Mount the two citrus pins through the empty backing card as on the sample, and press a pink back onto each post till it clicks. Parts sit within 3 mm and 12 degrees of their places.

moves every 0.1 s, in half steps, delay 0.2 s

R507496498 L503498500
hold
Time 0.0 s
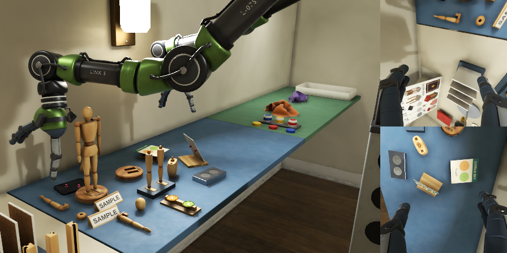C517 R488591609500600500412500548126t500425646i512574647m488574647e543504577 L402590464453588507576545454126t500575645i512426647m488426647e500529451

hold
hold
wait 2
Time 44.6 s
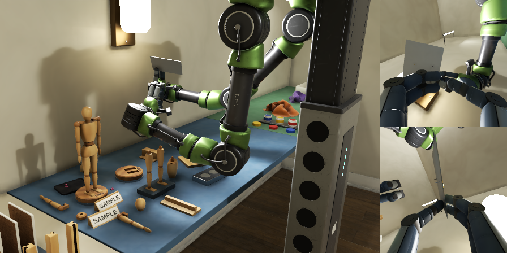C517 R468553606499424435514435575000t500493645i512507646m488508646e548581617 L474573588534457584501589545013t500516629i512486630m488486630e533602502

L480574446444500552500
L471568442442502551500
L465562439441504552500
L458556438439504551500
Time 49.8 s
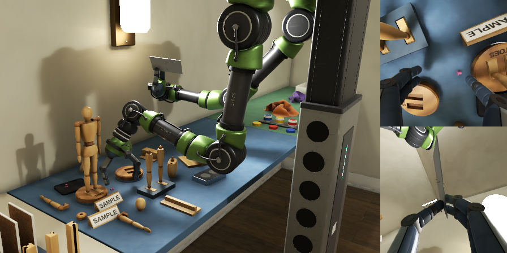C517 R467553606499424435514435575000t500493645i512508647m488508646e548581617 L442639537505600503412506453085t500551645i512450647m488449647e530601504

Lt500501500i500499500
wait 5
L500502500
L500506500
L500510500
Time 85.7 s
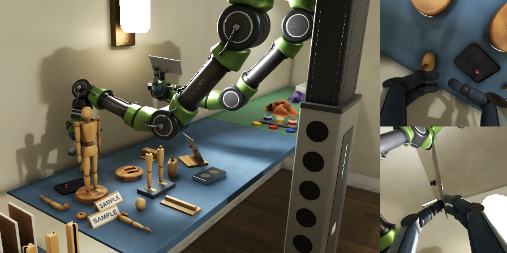C517 R467553606499424435514435575000t500493645i512507646m488508646e548581616 L399629551495599511481509402014t500516630i512485631m488485630e482579526

L482550446476498498500
L493536474
hold
hold
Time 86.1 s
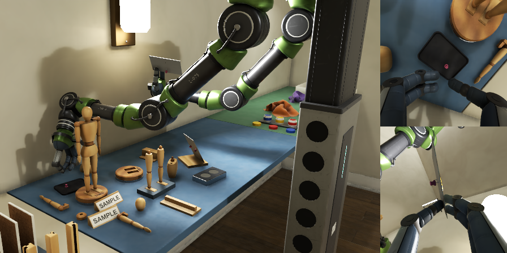C517 R467553605499424435514435575000t500493645i512507646m488508646e548581616 L393637537499599489482489402014t500516630i512485631m488485630e476574526

L504500498
hold
hold
hold
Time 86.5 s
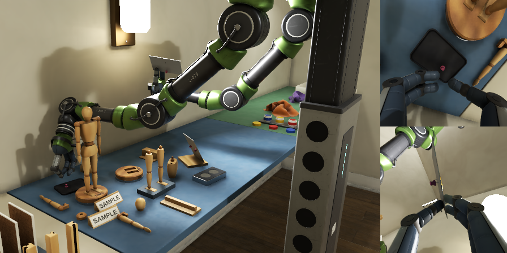C517 R467553605499424435514435575000t500493645i512507646m488508646e548581616 L392639537498599488483488402014t500516630i512485631m488485630e476574526

hold
hold
L502496501
hold
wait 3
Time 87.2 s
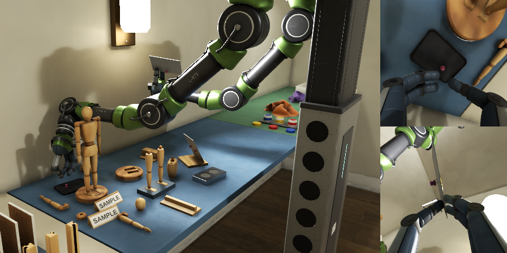C517 R467553605499424435514435575000t500493645i512507646m488508646e548581616 L392639537498599488483488402014t500516630i512485631m488485630e476574526

L504518498
L505536497
L507546498
L506540499
L504526501
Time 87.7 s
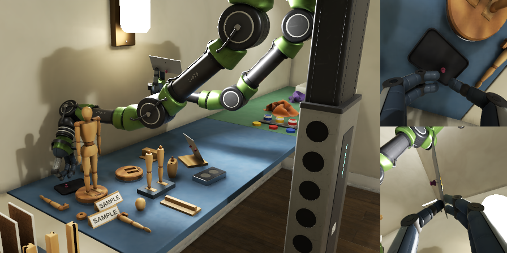C517 R467553605499424435514435575000t500493645i512507646m488508646e548581616 L393643536498599488483488402014t500516630i512485631m488485630e475574527

L503512500
hold
hold
hold
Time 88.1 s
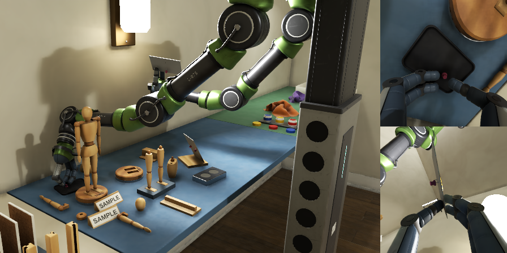C517 R467553605499424435514435575000t500493645i512507646m488508646e548581616 L393647537498599488483488402014t500516630i512485631m488485630e474573527

hold
hold
hold
L504498498
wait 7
Lt500495500i500506500m500505501
Lm500505501
Lt500495500m500505500
Lt500495500i500506500m500506500
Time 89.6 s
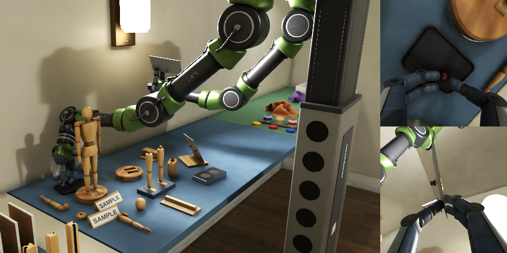C517 R467553605499424435514435575000t500493645i512507646m488508646e548581616 L393647536498599488483488402008t500513630i512488631m488488631e475573527

Lt500495500i500506500m500506500
Lt500495500m500506500
Lt500499499i500501499m500501499
hold
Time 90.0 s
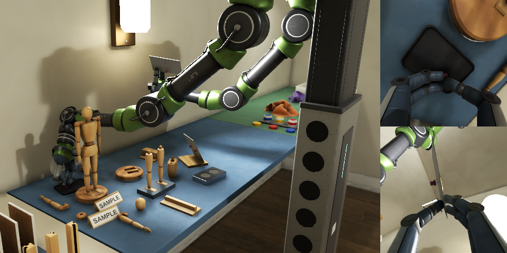C517 R467553605499424435514435575000t500493645i512507646m488508646e548581616 L393647536498599488483488402000t500508630i512493632m488494631e475573527

hold
hold
hold
Lt500499500i500501500
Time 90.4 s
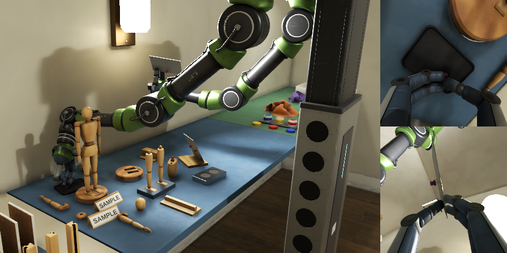C517 R467553605499424435514435575000t500493645i512507646m488508646e548581616 L393647536498599488483488402000t500508629i512493631m488494630e475573527

hold
hold
L503496500
L503494500
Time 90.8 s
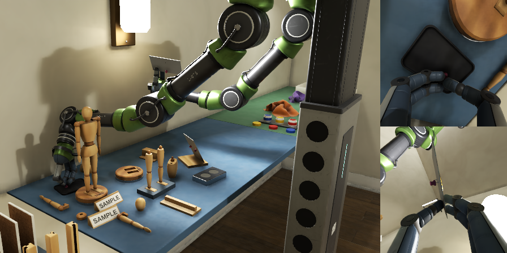C517 R467553605499424435514435575000t500493645i512507646m488508646e548581616 L393647536498599488483488402000t500508629i512493631m488493630e475573527

L503490500
L503484500
L503478500
L503474500
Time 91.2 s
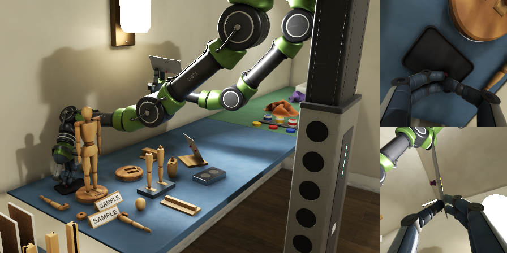C517 R467553605499424435514435575000t500493645i512507646m488508646e548581616 L393646536498599488483488402000t500508629i512493631m488493630e475573527

hold
hold
hold
hold
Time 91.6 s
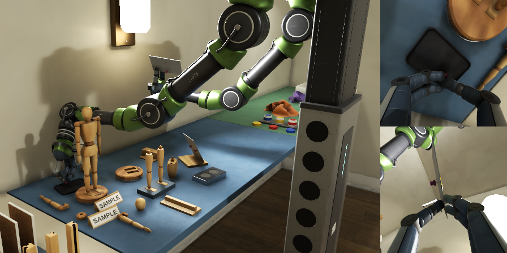C517 R467553605499424435514435575000t500493645i512507646m488508646e548581616 L393643536498599488483488402000t500508629i512493631m488493630e475574527

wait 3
L505476507504502501500
L512454520509502502500
L526438550520502507500
L545432577535500511500
L567430598551500514500
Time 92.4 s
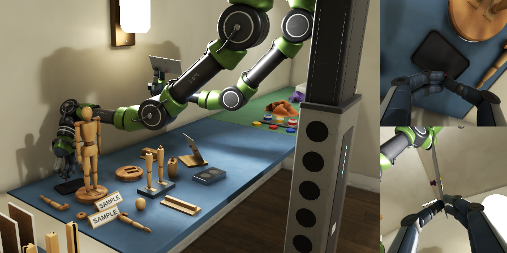C517 R467553605499424435514435575000t500493645i512507646m488508646e548581616 L394638539497600493482492402000t500508629i512493631m488493630e478576526

L585426605562502513500
L601422597569504511500
L612418588573506509500
L619416573576508506500
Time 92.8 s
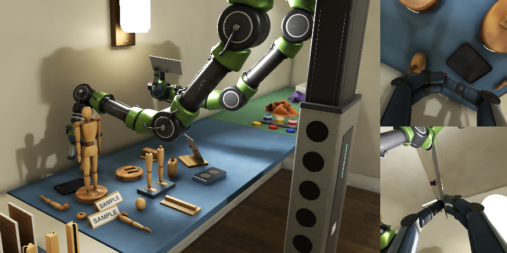C517 R468553606499424435514435575000t500493645i512507646m488508646e548581616 L405626556489597523481521404000t500508629i512493631m488493630e491587523

L622414563578510503500
L623414553578512497500
L621414546579512493500
L613416542577512489500
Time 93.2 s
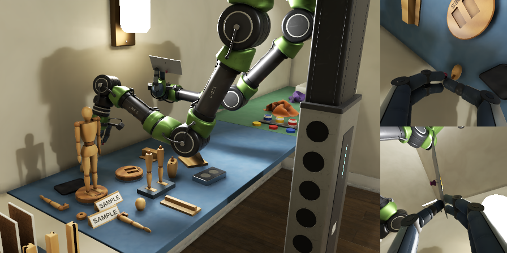C517 R468553605499424435514435575000t500493645i512507646m488508646e548581616 L424613568489579561476557422000t500508629i512493631m488493630e506595515

L606418539578512484500
L597420537576514480500
L590420536576516478500
L582420532576518475500
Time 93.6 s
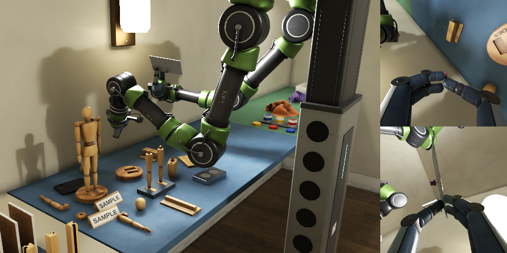C517 R468553606499424435514435575000t500493645i512507646m488508646e548581617 L442599575498547588477585454000t500508629i512493631m488493630e518599508

L577418530574518473500
L569414526574520471500
L565410523571520471500
L561406517571522471500
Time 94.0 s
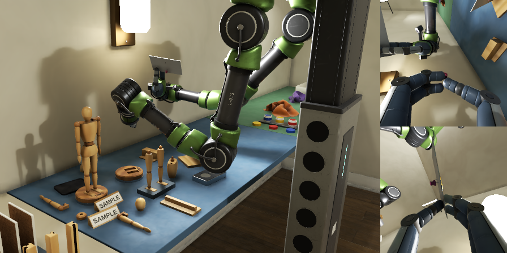C517 R467553606499424435514435575000t500493645i512507646m488508646e548581617 L455585581511507599487599494000t500508629i512493631m488493630e525601504

L559404510571522471500
L557402503570524472500
L554400501567524473500i500502499
L550402503559524476500
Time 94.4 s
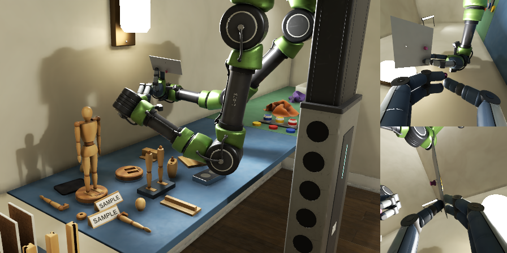C517 R467553606499424435514435575000t500493645i512507646m488508646e548581617 L465569583521467592505594533000t500508629i512493631m488493630e529601502

L545410509547520482500
L536424520530514489500i500501499
L525442526
L516464521507502498500
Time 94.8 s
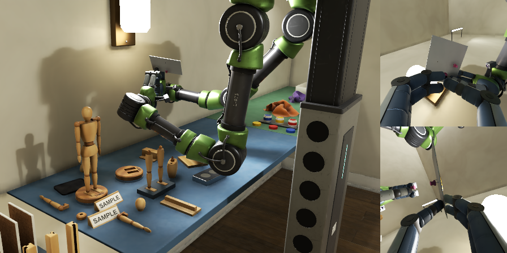C517 R467553606499424435514435575000t500493645i512507646m488508646e548581617 L472553584525440576520580556000t500508630i512494631m488493630e530601503

L508482512
hold
hold
hold
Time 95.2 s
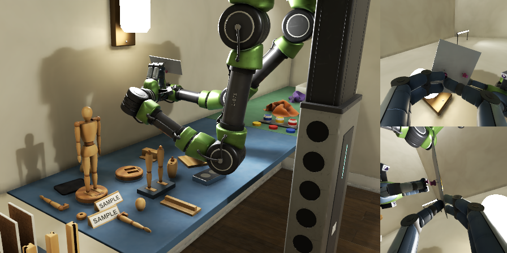C517 R467553606499424435514435575000t500493645i512507646m488508646e548581617 L473549587525438574522578559000t500508630i512494631m488493630e530601503

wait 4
L501500498
hold
hold
L507496504
L512492507
L514488512
L510488513
L505490512
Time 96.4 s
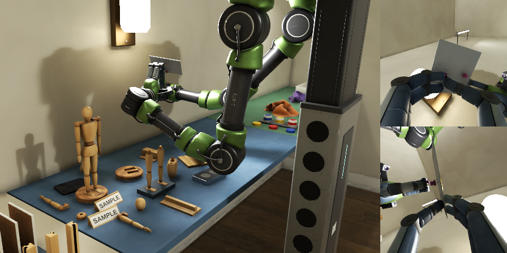C517 R467553606499424435514435575000t500493645i512507646m488508646e548581617 L474548588525438574522578558000t500508630i512494631m488493630e530601503

L499492510
L499494507
L499494507
hold
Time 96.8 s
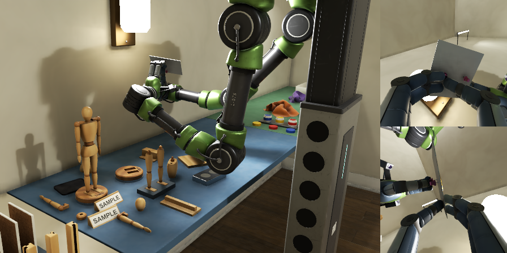C517 R468553606499424435514435575000t500493645i512507646m488508646e548581617 L475547590525438574522578559000t500508630i512494631m488493630e529601504

L503496500
hold
L505498497
L507500498
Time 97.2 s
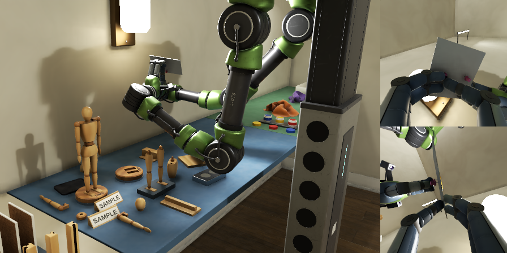C517 R467553606499424435514435575000t500493645i512507646m488508646e548581617 L474546590525438574522578559000t500508630i512494631m488493630e528601504

L506500499
L503502503
L500500503
L499500502t500498499
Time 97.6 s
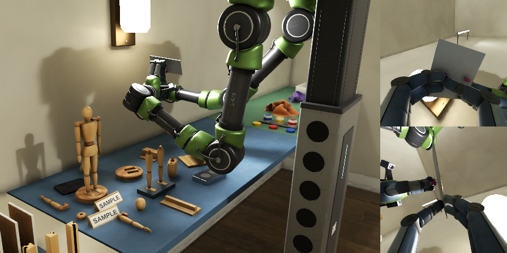C517 R468553606499424435514435575000t500493645i512507646m488508646e548581617 L475546590525438574522578559000t500508630i512494631m488493630e529601504

L497498497
L499500494
L502504491i500501500
L504506493
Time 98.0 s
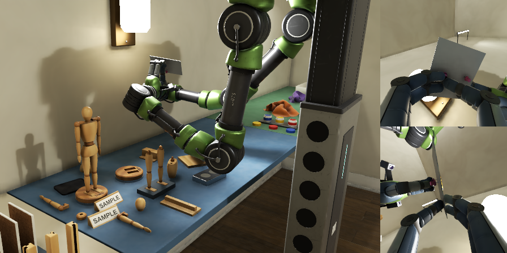C517 R467553606499424435514435575000t500493645i512507646m488508646e548581617 L474547590525438574522578559000t500508630i512493630m488493630e528601504

hold
hold
hold
hold
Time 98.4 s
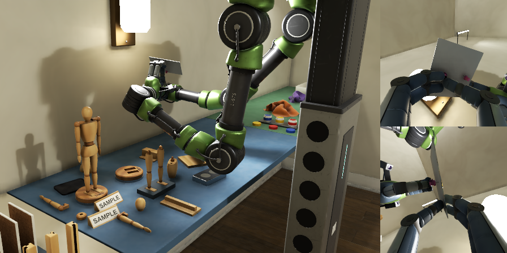C517 R468553606499424435514435575000t500493645i512507646m488508646e548581617 L474548590525438574522578558000t500507629i512493631m488493630e529601504

hold
hold
L503500497
L501502496
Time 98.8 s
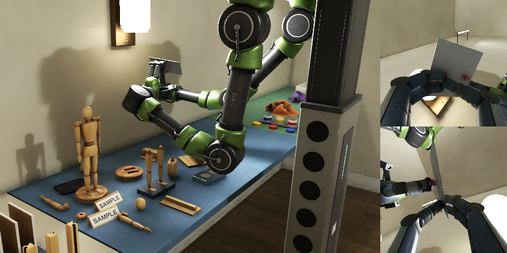C517 R467553606499424435514435575000t500493645i512507646m488508646e548581617 L474548590525438574522578558000t500507629i512493631m488493630e529601504

hold
hold
hold
hold
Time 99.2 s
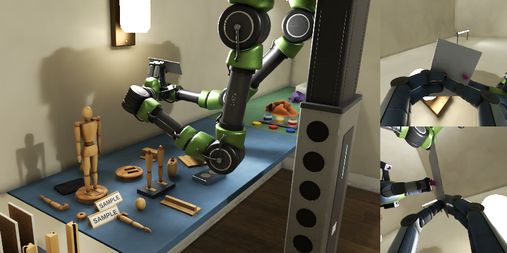C517 R467553606499424435514435575000t500493645i512507646m488508646e548581617 L474548589525438574522578558000t500507629i512493631m488493630e529601504

hold
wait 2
L506494502
L509488505
L509486508
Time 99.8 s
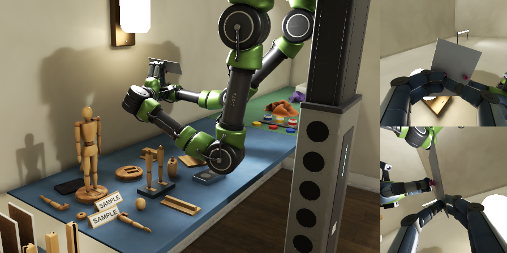C517 R467553606499424435514435575000t500493645i512507646m488508646e548581617 L474548589525438574522578558000t500507629i512493631m488493630e529601504

L505490509
L501492508
L499494507
L500494503
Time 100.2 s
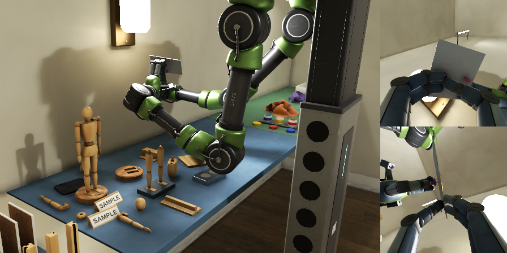C517 R468553606499424435514435575000t500493645i512507646m488508646e548581617 L475546591525438574522578559000t500507629i512493631m488493630e528601504

hold
L504496498
L507498498
hold
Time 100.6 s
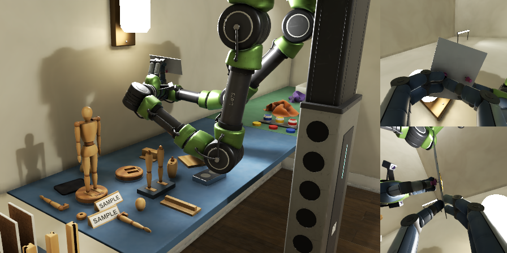C517 R467553606499424435514435575000t500493645i512507646m488508646e548581617 L474546591525438574522578558000t500507629i512493631m488493630e528601505

L507502501
L503502503
L500502503
L497498500
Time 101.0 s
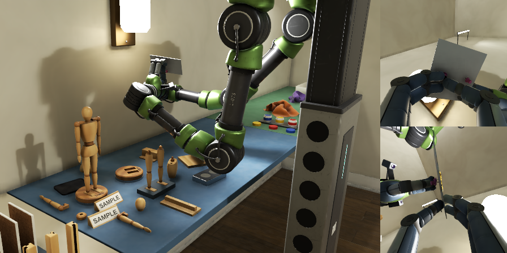C517 R468553606499424435514435575000t500493645i512507646m488508646e548581617 L475546591525438574522578558000t500507629i512493631m488493630e528601504

L497496497
L501494496
L504496495
L508498496
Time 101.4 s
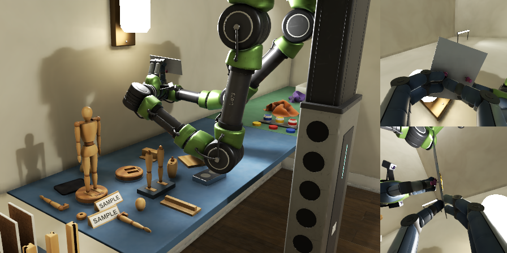C517 R467553606499424435514435575000t500493645i512507646m488508646e548581617 L474546591525438574522578558000t500507629i512493631m488493630e528601505

L508500499
L506502502
L503502505
L499502504
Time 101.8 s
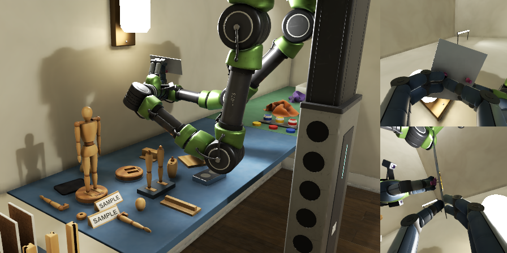C517 R468553606499424435514435575000t500493645i512507646m488508646e548581617 L475546591525438574522578559000t500507629i512493631m488493630e529601504

L496500502
L497502495
L501504490
L503504490
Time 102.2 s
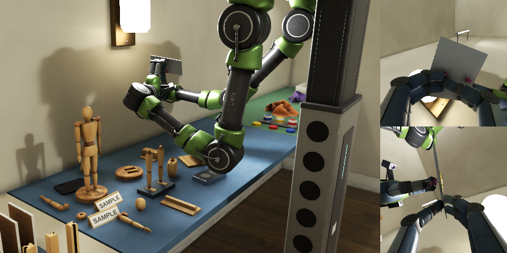C517 R467553606499424435514435575000t500493645i512507646m488508646e548581617 L474546591525438574522578559000t500507629i512493631m488493630e528601505

hold
L503500497
hold
hold
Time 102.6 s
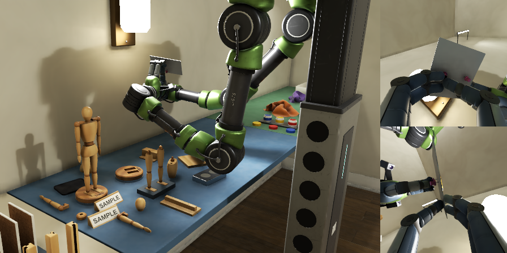C517 R468553606499424435514435575000t500493645i512507646m488508646e548581617 L475547590525438574522578559000t500507629i512493631m488493630e529601504

hold
hold
L504496501t500500499
L503494503t500499500i500501500
Lt500502500i500498500m500498500
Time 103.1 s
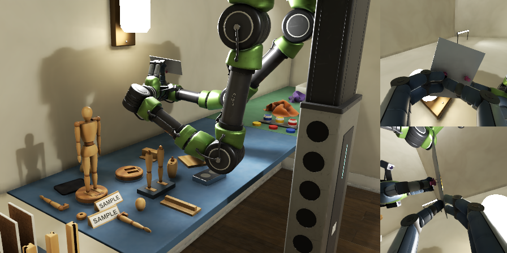C517 R467553606499424435514435575000t500493645i512507646m488508646e548581617 L474547590525438574522578559000t500507629i512493631m488493630e529601504

L501500498t500503500i500497500m500497500
L499516486t500505500i500495500m500495500
R503494500502500501500 L495530478499500502500t500507500i500493500m500494500
R507472504509502505500 L493538481494502508500m500495500
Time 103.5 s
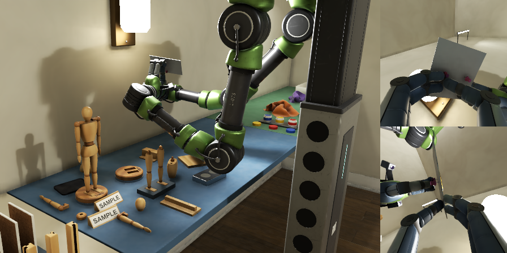C517 R467553606499424435514435575000t500493645i512507646m488508646e548581617 L474546590525438574522578559001t500509629i512491631m488491630e529601504

R517442511515506510500 L494538492488502514500
R532410524526512516500 L494542508481504523500i500499499
R553392539530520520500 L493550518474506531500
R582398561531526518500 L491558524466506537500
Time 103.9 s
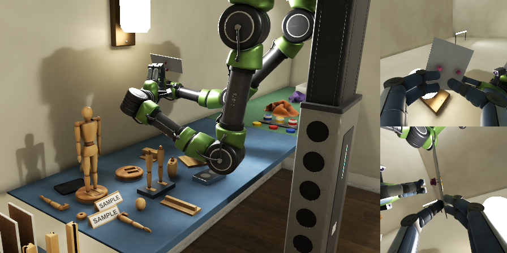C517 R469548606500428431518432571000t500493645i512507646m488508646e549581618 L473553588528442576519581555013t500515629i512485631m488486630e528601504

R606422578527532515500 L490562528460508542500
R619470594516538506500 L486564530457508545500
R619516604506540499500 L483566530456508547500
R607560605496544492500 L478566529454506545500
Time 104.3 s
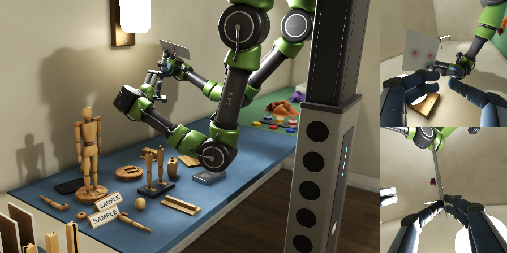C517 R481533616495440420534424555000t500493645i512507646m488508646e557584624 L472563592541463583503592539013t500516629i512486630m488486630e520600507

R593590604491544489500 L478566526454506545500
R575614594489546485500 L477566525453506547500
R562628585487546484500 L477566525453506547500
R545640574490548481500 L478564526453506547500
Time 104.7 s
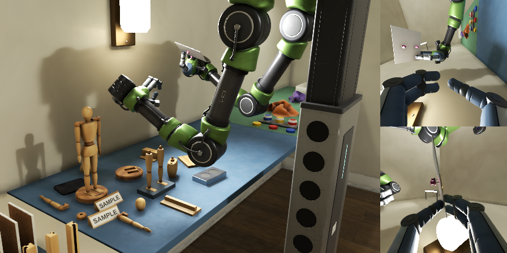C517 R497543633473440424543422546000t500493645i512507646m488508646e575593622 L468574597550497587479597516013t500516629i512486630m488486630e513598512

R531648565492546478500 L481564526454506545500
R516656553498542475500 L483566527454506545500
R503658544503536471500 L485566527454506545500
R486660533508530468500 L485566527452508546500
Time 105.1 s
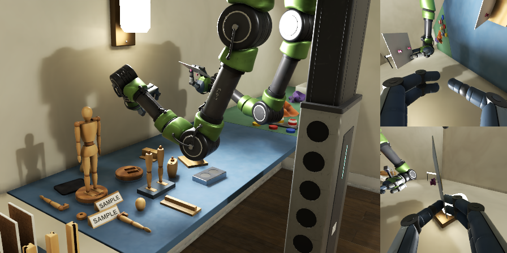C517 R504566646448441438546420539000t500493645i512507646m488508646e587598614 L465586601549531581455589493013t500516629i512486630m488486630e508595518

R475660524514524465500 L488566527452508546500
R460656514520514464500 L489564525451508543500
R446652505524506462500 L491562524451508543500
R425642492529494462500 L492556519450508541500
